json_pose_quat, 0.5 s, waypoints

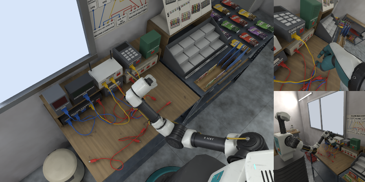R 579 -293 995, 25 -4 -97, -11 -99 1, 3, tips 16 34 123, 16 61 124, 6 44 73, -10 40 65, -21 39 59. Base. Camera 296 249 1967, 26 -43 -86, -81 -58 5
{"arm": {"position": [0.579, -0.293, 0.995], "rotation": [0.011, 0.990, -0.055, 0.129], "gripper": 0.003, "thumb": [0.016, 0.034, 0.123], "index": [0.016, 0.061, 0.124], "middle": [0.006, 0.044, 0.073], "ring": [-0.010, 0.040, 0.065], "little": [-0.021, 0.039, 0.059]}, "base": [0.000, 0.000, 0.000]}

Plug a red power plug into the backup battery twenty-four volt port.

{"arm": {"position": [0.524, -0.343, 0.883], "rotation": [-0.001, 1.000, -0.029, -0.008], "gripper": 0.013, "thumb": [0.015, 0.027, 0.124], "index": [0.015, 0.066, 0.126], "middle": [0.006, 0.043, 0.075], "ring": [-0.010, 0.040, 0.066], "little": [-0.021, 0.039, 0.060]}}
